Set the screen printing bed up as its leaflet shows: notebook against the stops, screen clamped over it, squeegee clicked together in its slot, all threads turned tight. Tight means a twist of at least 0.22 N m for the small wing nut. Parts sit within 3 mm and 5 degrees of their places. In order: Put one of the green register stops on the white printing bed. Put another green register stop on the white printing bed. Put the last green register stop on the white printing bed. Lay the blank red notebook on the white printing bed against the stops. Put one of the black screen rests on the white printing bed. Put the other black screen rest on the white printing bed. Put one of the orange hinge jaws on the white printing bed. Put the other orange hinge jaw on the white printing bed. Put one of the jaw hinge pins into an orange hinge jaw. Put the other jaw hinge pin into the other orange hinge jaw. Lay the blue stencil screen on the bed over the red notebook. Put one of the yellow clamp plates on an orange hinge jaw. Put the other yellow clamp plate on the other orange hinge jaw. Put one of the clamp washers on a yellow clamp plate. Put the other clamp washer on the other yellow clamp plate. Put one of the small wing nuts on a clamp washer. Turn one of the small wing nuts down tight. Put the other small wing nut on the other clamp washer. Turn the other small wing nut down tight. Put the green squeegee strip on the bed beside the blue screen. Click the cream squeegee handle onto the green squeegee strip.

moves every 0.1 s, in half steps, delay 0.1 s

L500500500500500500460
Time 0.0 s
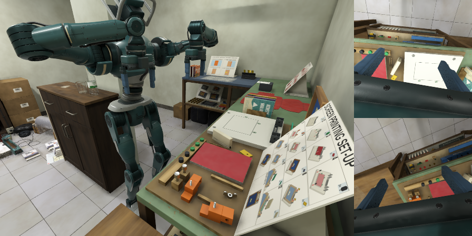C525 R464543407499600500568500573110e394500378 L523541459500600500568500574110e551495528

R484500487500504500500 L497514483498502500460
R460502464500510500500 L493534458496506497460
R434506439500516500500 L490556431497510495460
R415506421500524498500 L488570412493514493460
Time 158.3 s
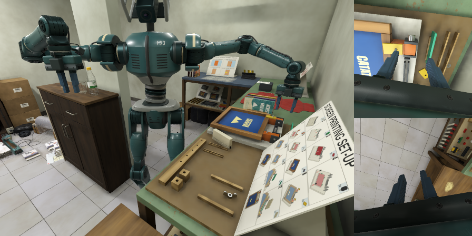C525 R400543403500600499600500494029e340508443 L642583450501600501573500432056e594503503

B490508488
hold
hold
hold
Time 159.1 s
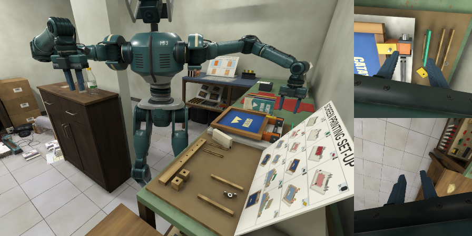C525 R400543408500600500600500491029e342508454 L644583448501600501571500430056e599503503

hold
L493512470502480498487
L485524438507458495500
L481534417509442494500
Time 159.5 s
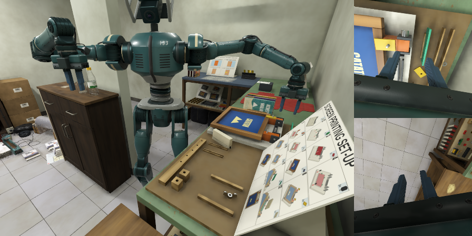C525 R400543409500600500600500491029e342508455 L643585444502600502578500437047e600504501

L480536411511430494500
L476538408513424496500
L476542410513426496500
L480550429511440498500
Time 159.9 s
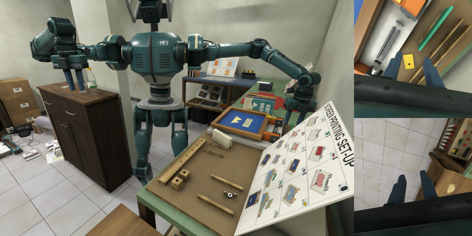C525 R400543408500600500600500491029e343508455 L639592427503599511597500477043e604508482

L484552452508456499500
L492534478504476501500
L497512493500492500500
hold
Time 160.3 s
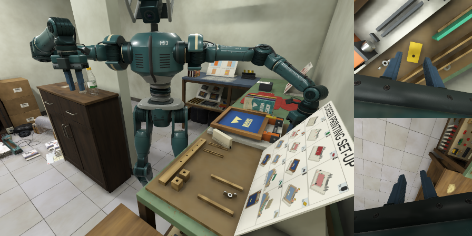C525 R400543408500600500600500491029e342508455 L636602416499598517599499511043e604515466

hold
L504520503
L505540505498498498500
L505542505
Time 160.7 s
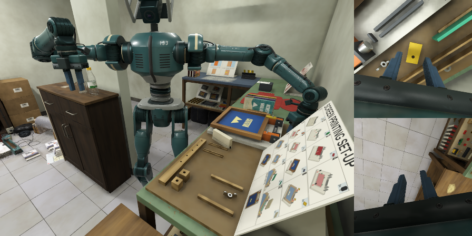C525 R400543408500600500600500491029e343508455 L636604417499599517599499511043e604515465

L503528505
L499516504
hold
hold
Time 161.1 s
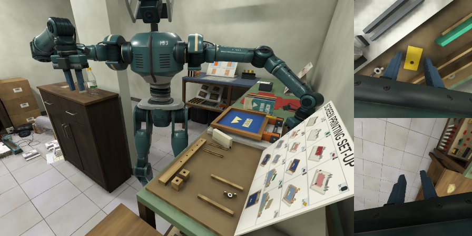C525 R400543408500600500600500491029e343508455 L637610417500599516599498512043e603517463

L502500500500500500460
L502500500500500500460
L500500500500500500460
hold
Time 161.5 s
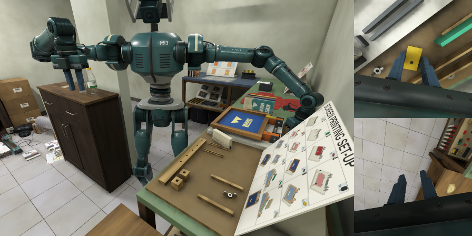C525 R400543408500600500600500491029e343508455 L637610417499599516599499512028e603517463

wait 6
L498502500
hold
hold
L498472500500494502500
L494440499500484502500
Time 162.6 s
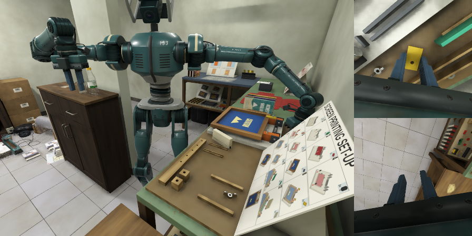C525 R400543408500600500600500491029e343508455 L637610417500599516599498512027e603517463

L482408499500464500500
L465394500502448500500
L437406499502438500500
L407432499502434502500e502486553
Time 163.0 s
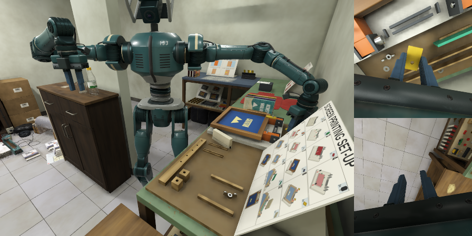C525 R400543408500600500600500491029e343508455 L634595417497599515595498531027e604511472

L384464499500432502500
L382494499500438502500
L407524499502452502500
L435540500502466502500
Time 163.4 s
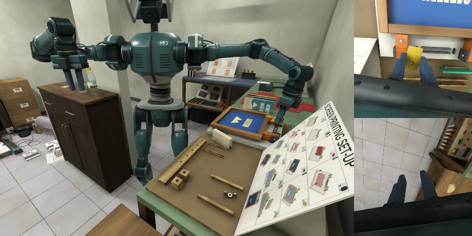C525 R400543408500600500600500491029e343508455 L611583416491599511566498575027e604509481

L465530500
L488510500500496502500
hold
hold
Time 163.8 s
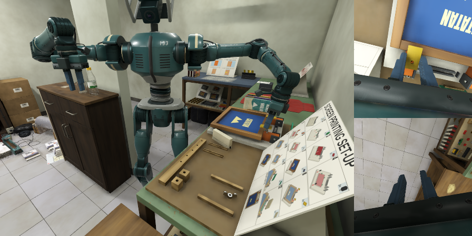C525 R400543408500600500600500491029e343508455 L602589416488599509554499584027e604508481

hold
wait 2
L503508496
L503518494
L501522496
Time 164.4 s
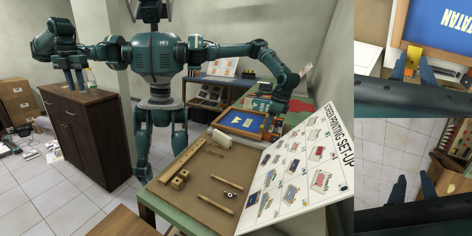C525 R400543408500600500600500491029e343508455 L602590416488599510554499584027e604509481

L500520498
L500520500
L500520500
L500514500
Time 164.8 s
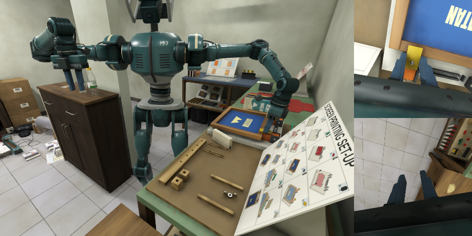C525 R400543408500600500600500491029e343508455 L603594415488599509554499584027e604509478

L500504500
hold
hold
L500504500500500500510
L500504500498500500509
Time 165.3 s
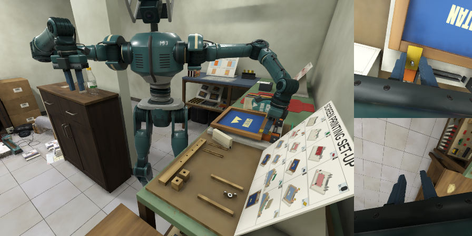C525 R400543408500600500600500491029e343508455 L603595415488599510554499584027e604509478

hold
hold
L502484500
L505456497500506500500
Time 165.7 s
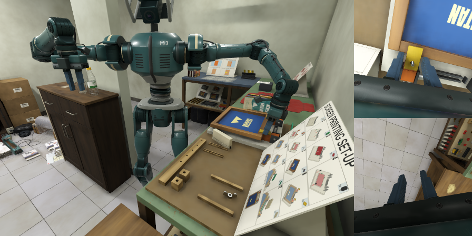C525 R400543408500600500600500491029e343508455 L603596415488599509554499584037e604509478

L486444508498514498487
L454450530499524496500e498492544
L424468549497532495500
L408488556497538495500
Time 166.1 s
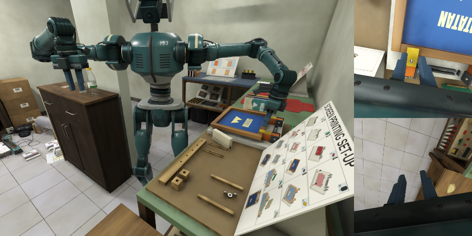C525 R400543408500600500600500491029e343508455 L599586418490599509562499578024e604508484

L444500530497540495500
L519500473494540497500
L578500431494540497500
L598500418494542497500
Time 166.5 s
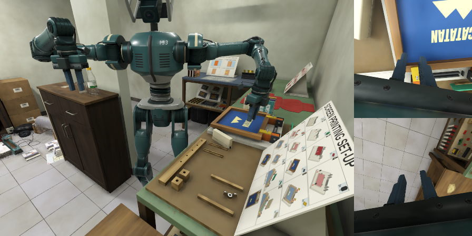C525 R400543409500600500600500491029e342508455 L589584422497600508582498557024e603506488

L600504421494542497500
L598510422494540497500
L593528427492538497500
L588552433492536499500
